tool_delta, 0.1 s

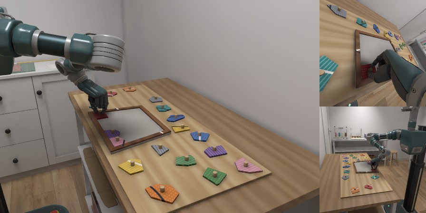R -253 418 986, 1 100 -1, 98 -1 -22, 5, tips 15 32 124, 16 62 125, 7 44 70, -10 41 62, -22 40 55. Base. Camera 460, 0 38 93, 100 1 0

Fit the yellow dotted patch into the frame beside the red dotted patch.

R499502487500500500513t500490500i499510500m500500502r500500502l500500502
